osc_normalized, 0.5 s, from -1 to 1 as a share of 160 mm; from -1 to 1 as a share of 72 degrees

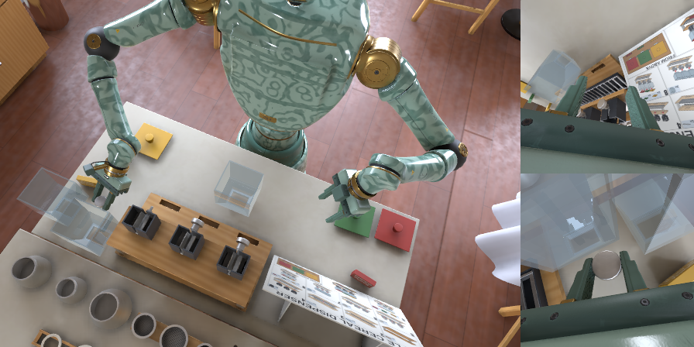R 586 -372 68, 69 -19 -70, -26 -97 0, 36. L 394 264 258, 23 -34 -91, 82 58 -1, 56. Base. Camera 790 166 1153, -42 -10 -90, -38 92 7

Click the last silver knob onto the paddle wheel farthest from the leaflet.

[-0.018, 0.041, 0.555, 0.139, -0.035, -0.121, 0.53, 0.000, 0.000, 0.000, 0.000, 0.000, 0.000, -0.02, 0.000, 0.000, 0.000]
